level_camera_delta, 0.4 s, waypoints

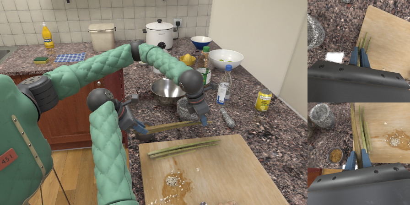R -43 553 678, 63 74 22, 33 0 -94, 19. L 204 580 758, 34 94 8, 23 0 -97, 8. Camera 712, 0 54 84, 100 1 0

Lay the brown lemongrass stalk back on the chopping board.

R530500450501499500492 L502510500500499500498
